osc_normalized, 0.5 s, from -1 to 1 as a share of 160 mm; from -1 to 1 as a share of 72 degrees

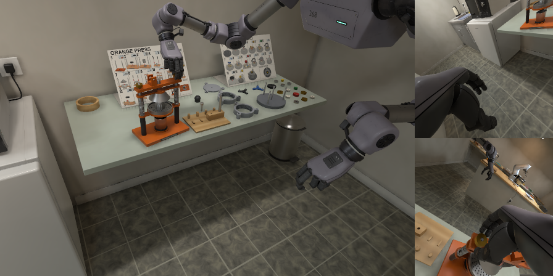R 447 -385 1047, 0 0 -100, -13 99 0, 33, tips 15 23 124, 23 71 125, 5 70 125, -11 40 66, -27 38 59. L 200 256 947, -14 -15 -98, -99 10 12, 59, tips 15 -9 124, 24 -84 125, 5 -84 126, -11 -40 66, -27 -37 60. Base. Camera 713 649 1479, -31 -75 -58, -94 35 6

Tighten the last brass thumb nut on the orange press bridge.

[0.000, 0.000, 0.000, 0.000, -0.001, -0.024, 0.55, -0.001, 0.012, 0.001, -0.002, -0.056, 0.000, 0.000, -0.056, 0.000, 0.000, 0.000, 0.000, 0.000, 0.000, 0.000, 0.000, 0.000, 0.000, 0.000, 0.000, 0.000, -0.24, 0.000, 0.000, 0.000, 0.000, 0.000, 0.000, 0.000, 0.000, 0.000, 0.000, 0.000, 0.000, 0.000, 0.000, 0.000, 0.000, 0.000, 0.000]
